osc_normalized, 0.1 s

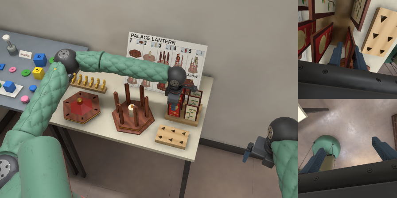R 510 -537 340, 0 0 -100, 0 -100 0, 110. L 758 -95 111, 0 0 -100, -98 -21 0, 24. Base. Camera -48 -439 1236, 54 33 -78, 50 -87 -2

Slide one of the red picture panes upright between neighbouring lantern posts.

[0.000, 0.000, 0.000, 0.000, 0.000, 0.000, -1.00, 0.000, 0.000, 0.000, 0.000, 0.000, 0.000, 1.00, 0.000, 0.000, 0.000]
